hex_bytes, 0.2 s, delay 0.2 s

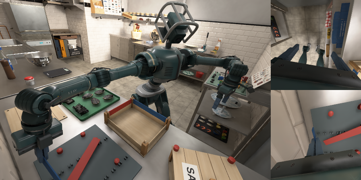R -273 416 232, -10 98 -15, 57 18 80, 3. L 523 390 568, 0 100 0, -82 0 -57, 110. Base. Camera 543, 4 51 86, 100 -8 0

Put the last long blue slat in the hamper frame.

7618D77A97CC7824CBFFF800800800800800800000800800800
